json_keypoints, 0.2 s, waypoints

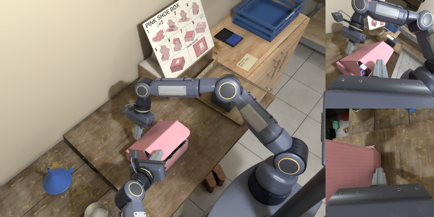R 574 86 83, -20 44 -88, 98 6 -19, 0. L 401 136 229, 29 -85 -44, -84 -45 31, 0. Base. Camera 81 467 1124, 40 -43 -81, -73 -68 0
{"right": {"points": [597.8, 32.9, 188.1, 564.4, 85.3, 85.0, 584.0, 86.4, 81.1]}, "left": {"points": [366.3, 238.2, 281.3, 393.1, 131.8, 231.8, 409.8, 140.8, 225.5]}, "base": [0.0, 0.0, 0.000]}

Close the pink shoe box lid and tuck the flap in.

{"right": {"points": [597.8, 32.9, 188.2, 564.3, 85.3, 85.0, 584.2, 86.4, 81.1]}, "left": {"points": [370.1, 194.3, 294.8, 403.3, 97.0, 232.0, 421.0, 106.6, 229.9]}, "base": [0.0, 0.1, 0.000]}
